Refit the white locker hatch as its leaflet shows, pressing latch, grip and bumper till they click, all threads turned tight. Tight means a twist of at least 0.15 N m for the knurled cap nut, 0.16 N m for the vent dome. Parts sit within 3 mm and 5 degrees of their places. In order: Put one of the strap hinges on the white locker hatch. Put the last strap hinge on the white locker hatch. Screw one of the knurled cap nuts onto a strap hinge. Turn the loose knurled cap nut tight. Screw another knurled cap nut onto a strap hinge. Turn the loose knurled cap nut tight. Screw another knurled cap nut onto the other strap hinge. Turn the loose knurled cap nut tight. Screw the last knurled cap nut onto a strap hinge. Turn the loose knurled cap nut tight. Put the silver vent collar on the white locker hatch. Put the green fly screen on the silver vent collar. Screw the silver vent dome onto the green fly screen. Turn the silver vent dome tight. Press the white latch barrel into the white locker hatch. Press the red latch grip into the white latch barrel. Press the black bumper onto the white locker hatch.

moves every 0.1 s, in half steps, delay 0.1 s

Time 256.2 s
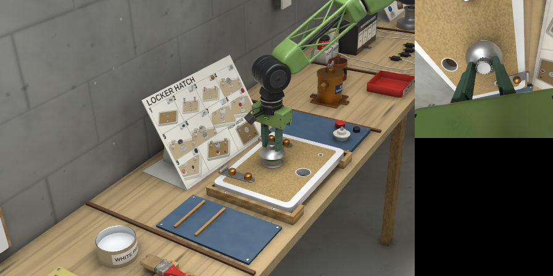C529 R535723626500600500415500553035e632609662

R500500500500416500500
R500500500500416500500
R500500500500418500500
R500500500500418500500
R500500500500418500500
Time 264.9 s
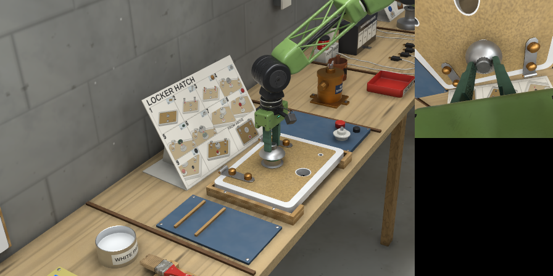C529 R535723626500600500452500412036e632609662

R500500500500416500500
R500500500500418500500
R500500500500418500500
R500500500500418500500
R500500500500418500500
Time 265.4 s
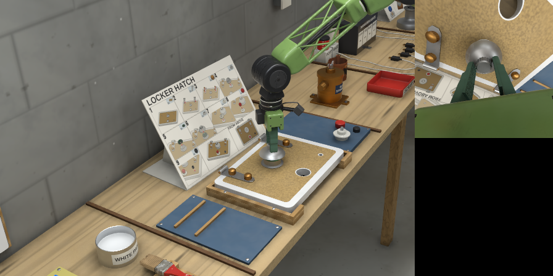C529 R535723626500600500528500404036e632609662

R500500500500418500500
R500500500500416500500
R500500500500416500500
R500500500500418500500
R500500500500418500500
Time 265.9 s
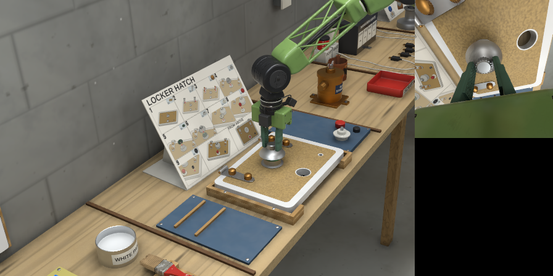C529 R535723626500600500587500451036e632609662

R500500500500418500500
R500500500500418500500
R500500500500418500500
R500500500500416500500
R500500500500416500500
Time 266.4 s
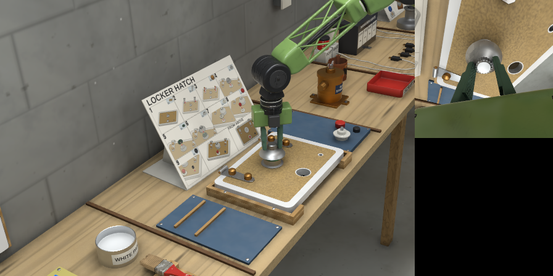C529 R535723626500600500597500526036e632609662

R500500500500418500500
R500500500500426500489
R500500500500456500500
R500500500500484500500
hold
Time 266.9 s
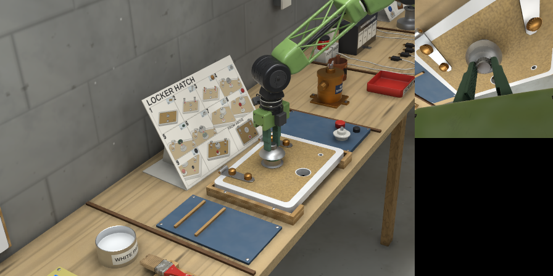C529 R535723626500600500571500570029e632609662

hold
R500500500500502500493
R500500500500508500504
R500500500500538500500
R500500500500568500500
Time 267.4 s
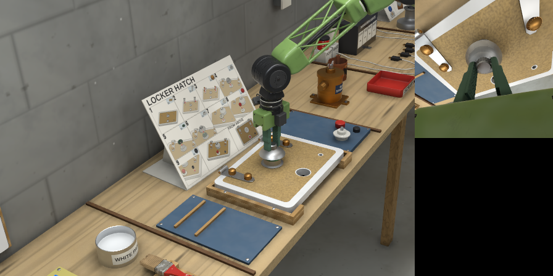C529 R535723626500600500579500561029e632609662

R500500500500582500500
R500500500500582500500
R500500500500582500500
R500500500500582500500
R500500500500582500500
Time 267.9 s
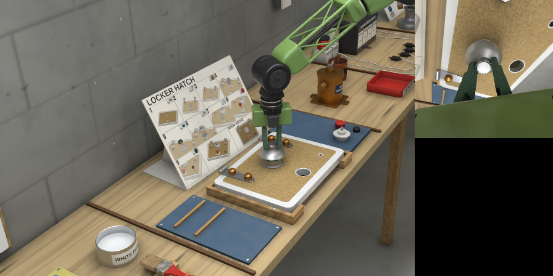C529 R535723626500600500599500489029e632609662

R500500500500584500500
R500500500500584500500
R500500500500582500500
R500500500500582500500
R500500500500582500500
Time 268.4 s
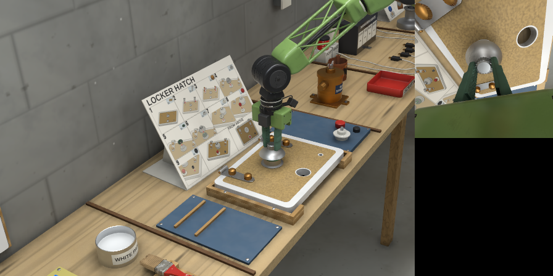C529 R535723626500600500563500422029e632609663

R500500500500582500500
R500500500500584500500
R500500500500584500500
R500500500500582500500
R500500500500582500500
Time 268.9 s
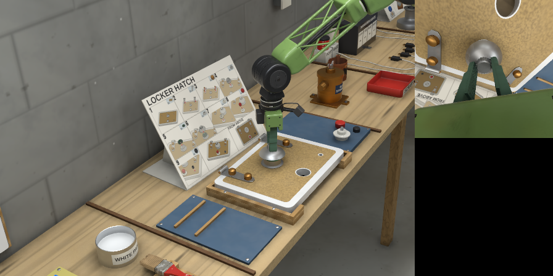C529 R535723626500600500491500400029e632609663

R500500500500582500500
R500500500500584500500
R500500500500584500500
R500500500500582500500
R500500500500582500500
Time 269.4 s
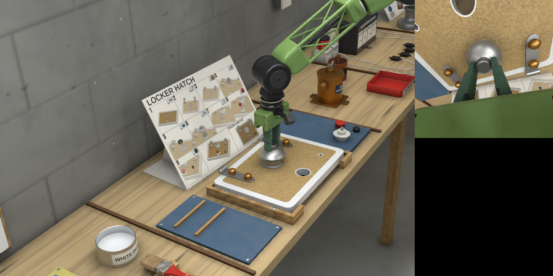C529 R535723626500600500424500435029e632609662

R500500500500582500500
R500500500500582500500
R500500500500584500500
R500500500500584500500
R500500500500582500500
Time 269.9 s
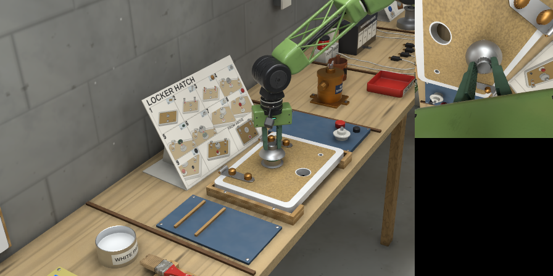C529 R535723626500600500400500508029e632609662

R500500500500582500500
R500500500500582500500
R500500500500582500500
R500500500500584500500
R500500500500574500510
